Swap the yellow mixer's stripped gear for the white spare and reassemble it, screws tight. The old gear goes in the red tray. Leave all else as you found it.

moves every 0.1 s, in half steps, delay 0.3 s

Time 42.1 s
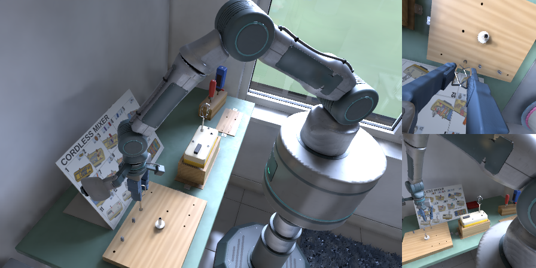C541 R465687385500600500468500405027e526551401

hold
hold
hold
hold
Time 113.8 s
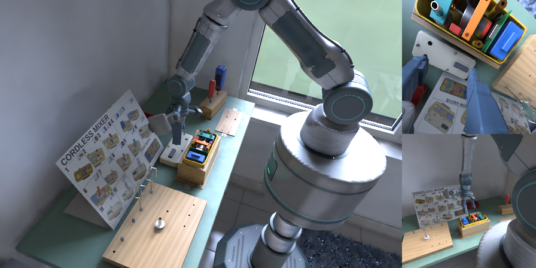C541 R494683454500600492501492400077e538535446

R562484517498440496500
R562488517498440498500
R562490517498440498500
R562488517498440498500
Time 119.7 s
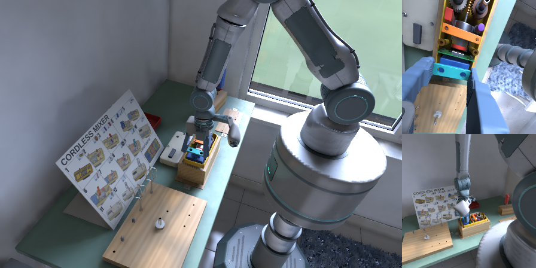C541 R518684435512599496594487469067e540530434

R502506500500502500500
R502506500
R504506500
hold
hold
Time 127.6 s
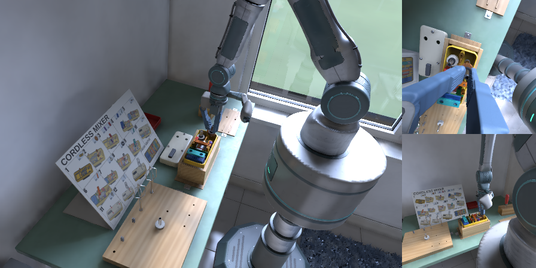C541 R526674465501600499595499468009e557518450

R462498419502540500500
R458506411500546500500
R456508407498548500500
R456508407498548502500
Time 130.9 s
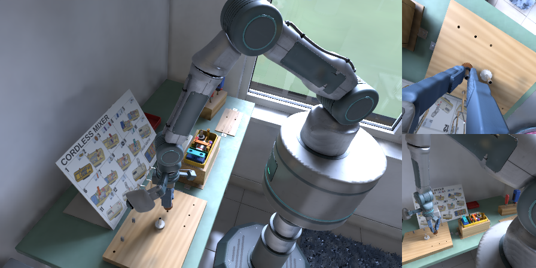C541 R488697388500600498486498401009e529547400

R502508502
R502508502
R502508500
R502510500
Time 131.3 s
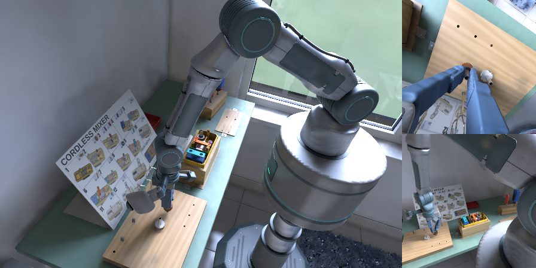C541 R488699388500600498486498401009e528548400

R502510502
R502508502
R502506502
R502508500
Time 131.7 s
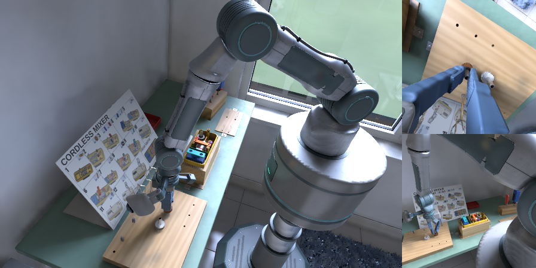C541 R488702388500600498486498401009e527550400

R502508502
hold
R502498502
hold
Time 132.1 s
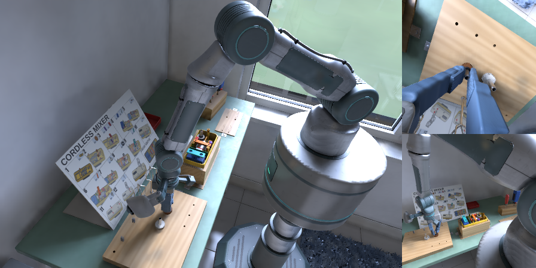C541 R488704388500600498486498401009e526552399

hold
hold
hold
hold
R502498502500500500514
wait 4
R502496498496502500500
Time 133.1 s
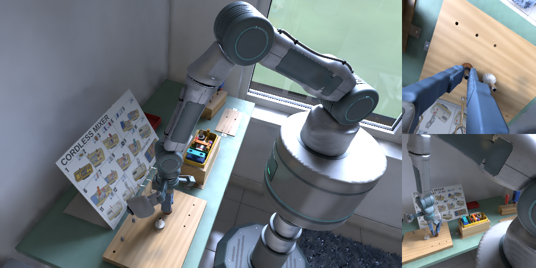C541 R488704388500600498486498401024e526552399

R502496496490502502500
R504496496486500502500
R504496498486500502500
R504496496484500502500
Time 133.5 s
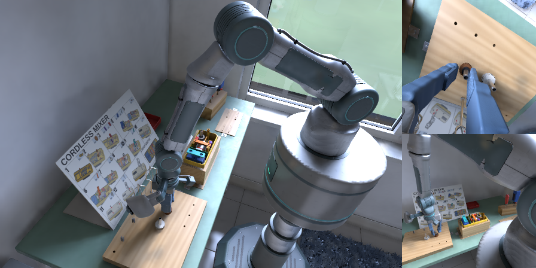C541 R488704387500600495485495401024e526552400

R502496496484500502500
R500496496486500502500
R502496496490500502500
hold
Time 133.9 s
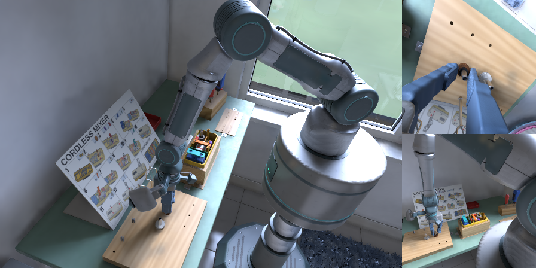C541 R488703386498599484485484402024e525551404

R504496502498500500500
hold
R502498502
hold
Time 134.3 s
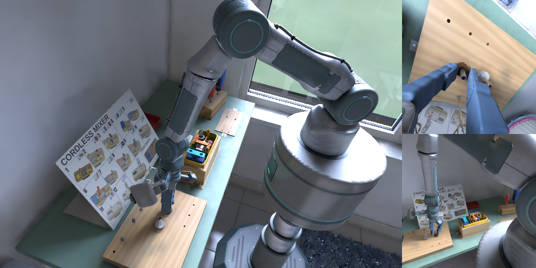C541 R488703386497598479485479403024e525551406

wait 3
R504506502
R504512504
R504514504
R502510504
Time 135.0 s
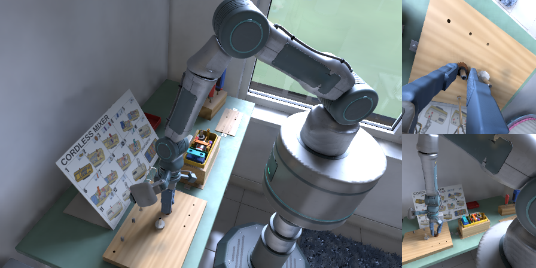C541 R488703386497598479485479403024e525552406

R502510504
R502512504
hold
R502512502
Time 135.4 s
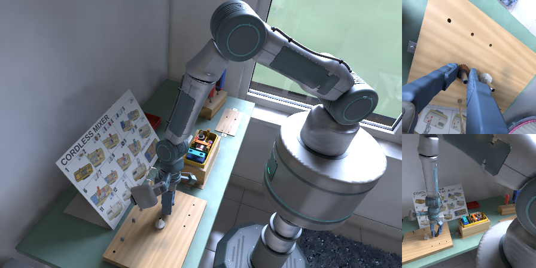C541 R489706386497598479486479403023e524554406

hold
hold
R502512502500500500490
hold
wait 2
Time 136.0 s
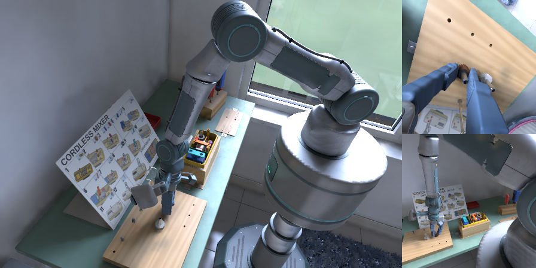C541 R489706386497598479486479403023e524554406

hold
hold
R502512502500500500496
hold
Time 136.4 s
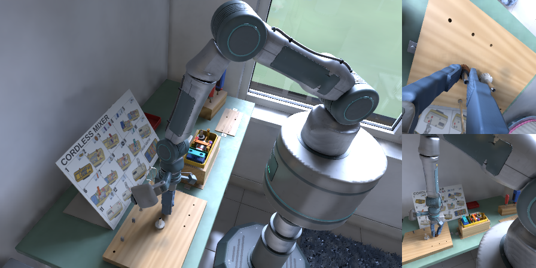C541 R488706386497598479486479403017e524554406

hold
R502508502
R502504502502500500500
R504502502508500500500
R504500504510500498500
R502496502508500500500
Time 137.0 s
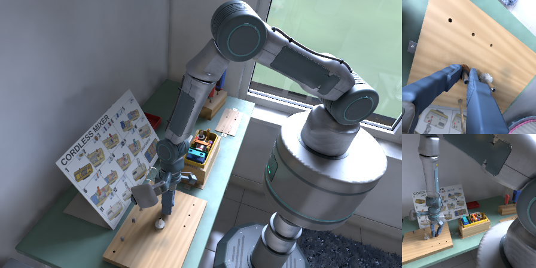C541 R488706386497598479486479403017e524554406

R502492502502502500500
R504484500494500502500
R502480500488500502500
hold
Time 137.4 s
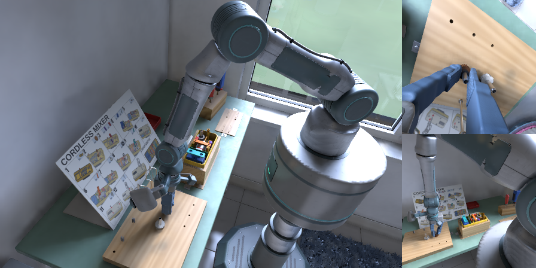C541 R489706387498599484485484402017e525553404

R502494502496500500500
hold
hold
hold
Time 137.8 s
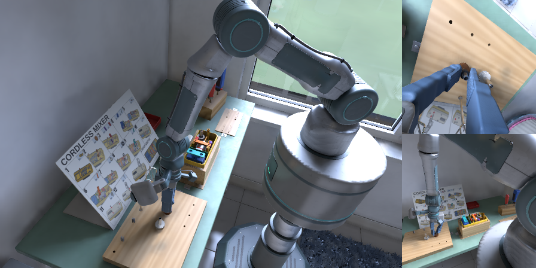C541 R488703387497598479485479403017e525551407

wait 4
R502490500498500500500
R502482500494500502500
R502474502
R502472504
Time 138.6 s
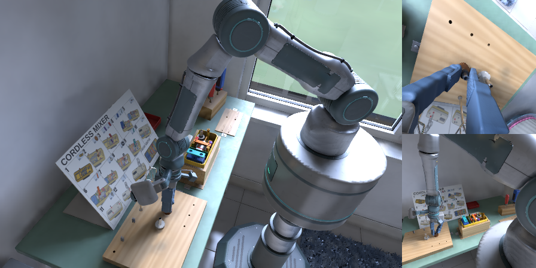C541 R488703386497598478485478404017e525551407

R504472502
R502472500
R498474492504500498500
R494482484508500498500
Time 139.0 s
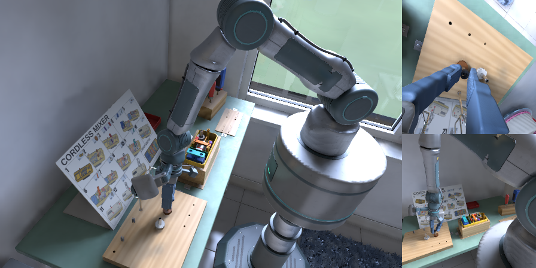C541 R488697386496597476486476404017e528546408

R481492466516500498500
R473498453524500497500
R471502449526500497500
R475504457522500497500
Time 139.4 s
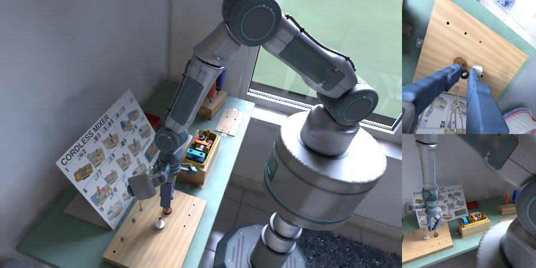C541 R486694382498598482485482403017e530545403

R483508474514500500500
R494512490506500500500
R500510498
hold
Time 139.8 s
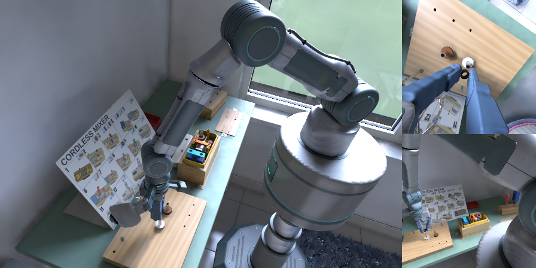C541 R481695373500600499485499401017e530550392

hold
hold
hold
hold
hold
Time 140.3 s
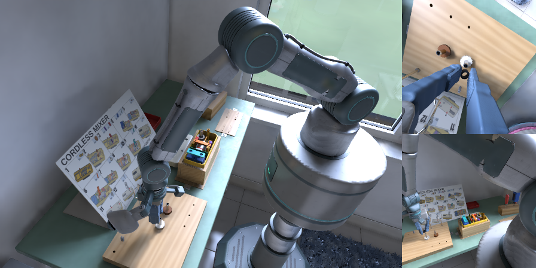C541 R480697372500600499485499401017e529552391

R510498502
R518500500498500502500
R520500498
R516500500498500500500
R508498500
hold
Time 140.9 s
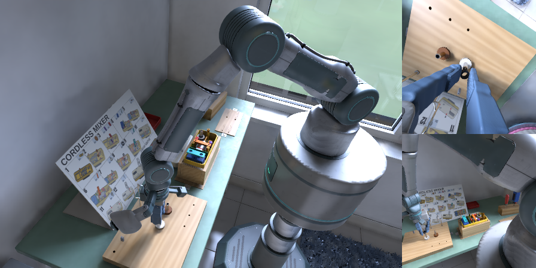C541 R483697372499600498485498401017e530551391

hold
R502500502
R504504502
R504506502
R502504500
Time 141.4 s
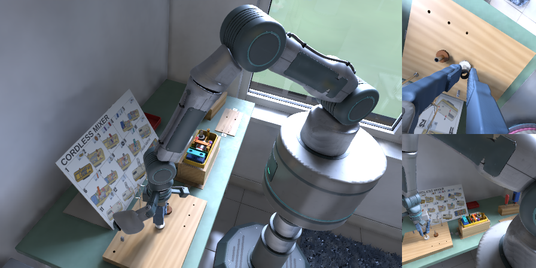C541 R484698372500600498485498401017e530551391

R502500502
R504498506
R504498506496500500500
R502498502490500500500
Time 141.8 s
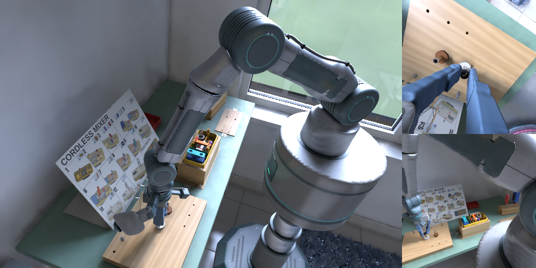C541 R484699372500600498485498401017e529552391

R502500502486500502500
R502500502484500502500
R502502500484500502500
R502502498486502502500
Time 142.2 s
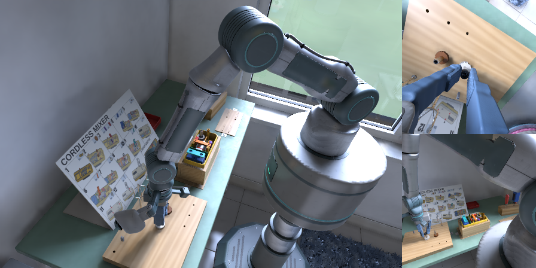C541 R484699372499600493485493401017e529552393

R502504500490502502500
R502506500494500502500
R502510500
R502510502
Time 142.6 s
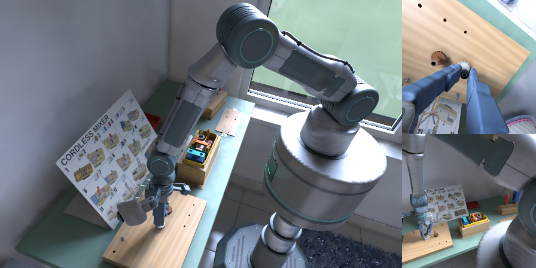C541 R484700372498598483485483403017e527552396

R502508502
R502506502502500500500
R502508500
R502508500
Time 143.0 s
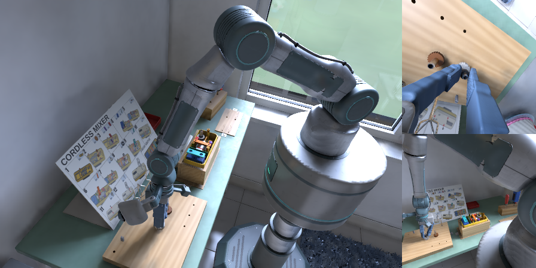C541 R484703372497598481485481403017e526554397

R502504502
R502500502500500500500
hold
hold
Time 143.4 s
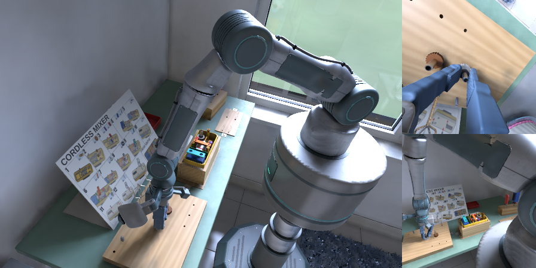C541 R484705372497598482485482403017e525556396

hold
R502496502500500500510
R502496502500500500504
hold
hold
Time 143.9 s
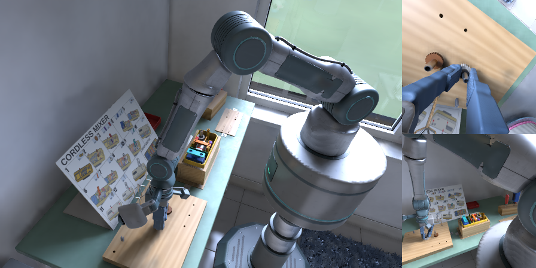C541 R484705372497598482485482403017e525556396

hold
hold
R504494500502500500500
R504490500506500500500
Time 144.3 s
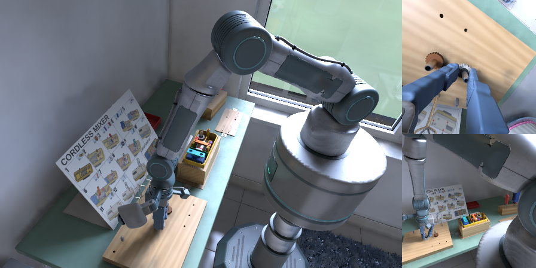C541 R484705372498598482485482403021e525556396

R502488500510500500500
R502486502512500498500
R500488504514500498500
R500490504514500500500
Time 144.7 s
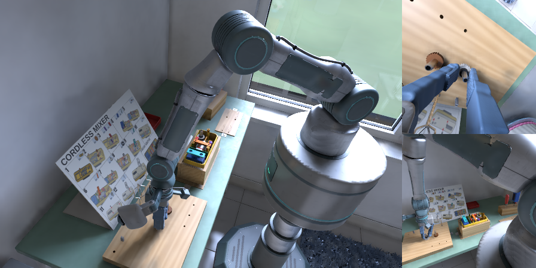C541 R484704372498599485485485402021e526555394

R500494504510500500500
R500494506508500500500
R502496506506500500500
hold
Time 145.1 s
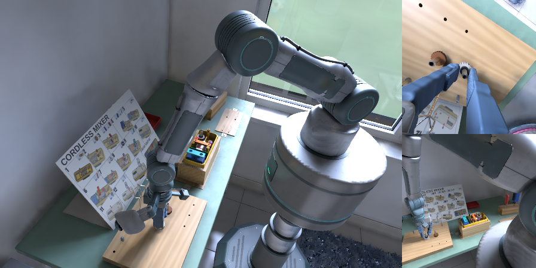C541 R484702372499600495485495401021e528554391

hold
hold
hold
hold
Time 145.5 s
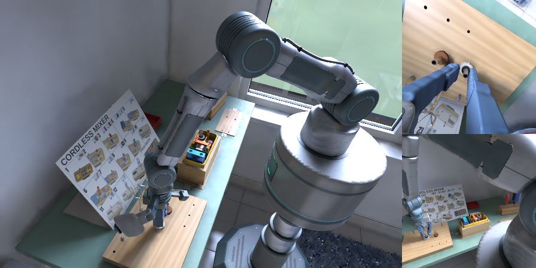C541 R483702373499600498485498401021e528554390

hold
R502502502
R504506504500500498487
R504504504
hold
R502496502
hold
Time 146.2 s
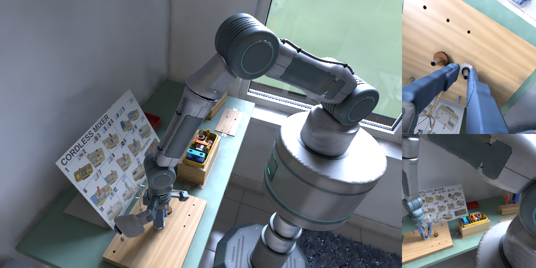C541 R484703373500600498485498401020e527555391

hold
R502496502500500502497
hold
hold
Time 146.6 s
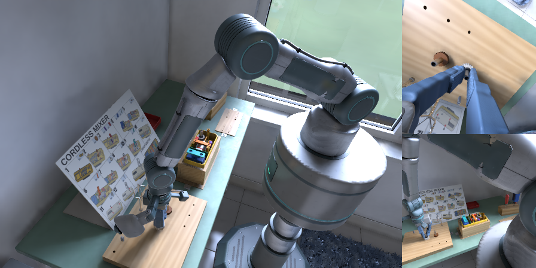C541 R484703373500600498485498401010e527555391

hold
R502488502
R502476502
R502464500
R504456504500498500500
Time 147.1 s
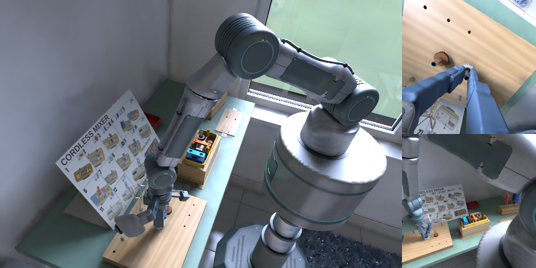C541 R484703373499600499485498401010e528555391

R508446514500494500500
R515438530498488498500
R527438555498478498500
R538446575500468500500
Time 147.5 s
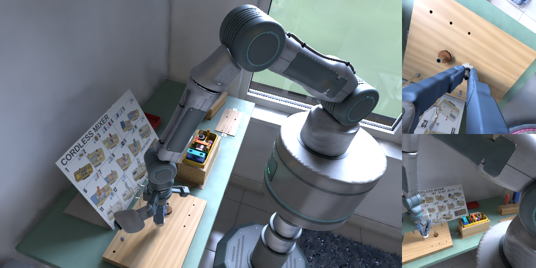C541 R484695374499600499486498401010e531547392

R542456583500464500500
R542462585500462500500
R542466587502462498500
R542468587502462498500
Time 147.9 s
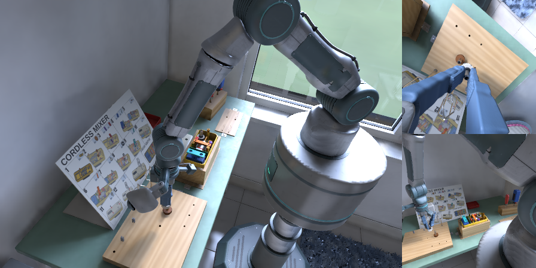C541 R490683386499600498505498400010e537535403

R544468585500462498500
R544468585500464498500
R542468587502464500500
R542470587502462500500
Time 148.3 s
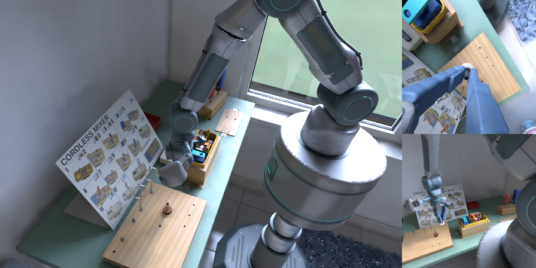C541 R498676405500600498533498406010e543526414

R542474587500462498500
R542480587500462498500
R540488585502462500500
R542494585502462500500
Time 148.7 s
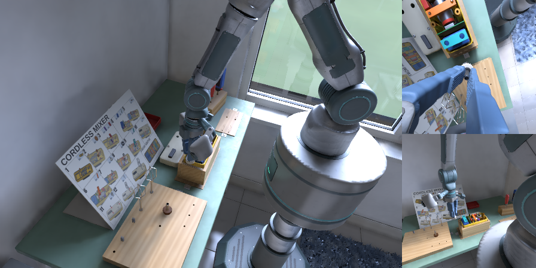C541 R508670424501600498559498419010e550519426

R542496585502464498500
R540498585502464498500
R538498581502464500500
R536500573502468500500
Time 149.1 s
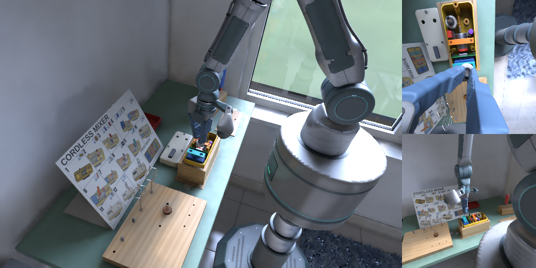C541 R516668442501600498579498439010e555517437

R529504559502474500500
R521510544502482498500
R513516526502490498500
R506518512502494500500
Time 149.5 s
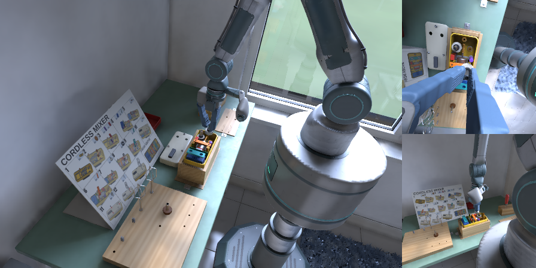C541 R524668459501600499592498461010e559517447

R502512502
hold
hold
hold
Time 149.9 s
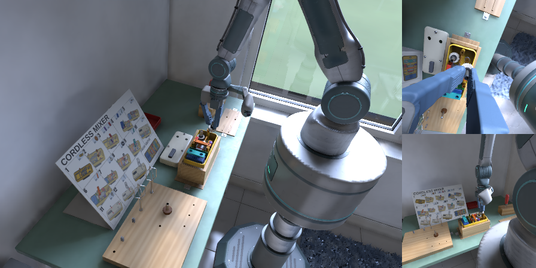C541 R526672465502600499595498468010e557519450

R502498500
hold
R502498498
hold
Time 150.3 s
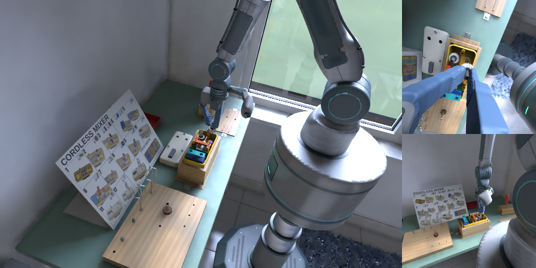C541 R526672465502600499595498468010e557519450

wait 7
R502498498
hold
hold
R502512500
R502526502
R502540504
R502544502
R502536500
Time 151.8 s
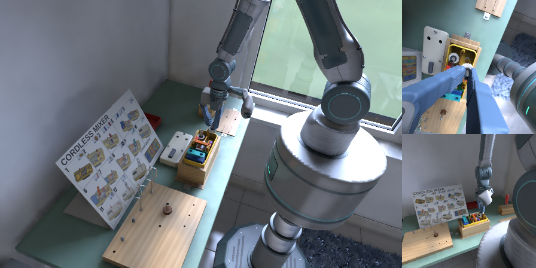C541 R526674465502600499595498468010e554521451

R502520498
R504508498
hold
hold
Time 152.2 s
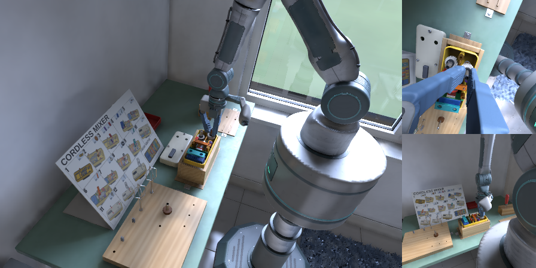C541 R526683465502600499595498468010e548527454

hold
R500500498
R500504498
R502508498
R502510498
